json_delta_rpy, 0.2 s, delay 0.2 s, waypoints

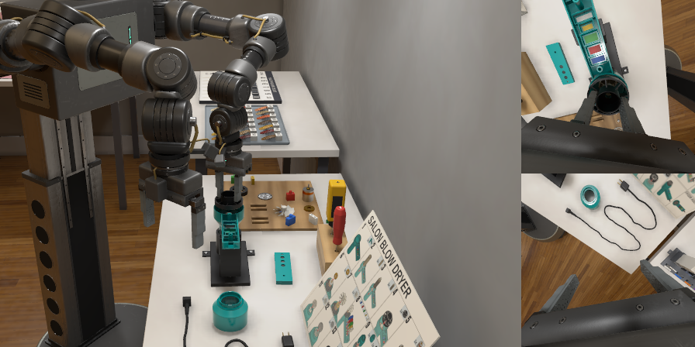R 670 -369 349, 0 0 -100, 100 -5 0, 110. L 480 56 186, 0 0 -100, -99 -14 0, 40. Base. Camera 1305 -1054 900, -50 76 -43, 83 56 2

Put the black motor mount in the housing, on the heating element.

{"right": {"position": {"x": 0.8, "y": -0.3, "z": -0.8}, "rotation": {"roll": 0.0, "pitch": -0.1, "yaw": 0.6}}, "left": {"position": {"x": 0.0, "y": 0.0, "z": -24.0}, "grip": 0.31}, "base": {"forward": -0.6, "left": 0.0, "turn_left": 0.0}}
